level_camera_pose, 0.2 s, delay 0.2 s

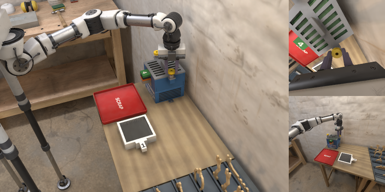R 80 681 962, 0 100 0, 100 0 -5, 31. Base. Camera 865, -4 65 76, 100 6 0
R520670490500600500600500495031 B500500500

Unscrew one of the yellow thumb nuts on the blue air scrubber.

R520670490500600499574501568022
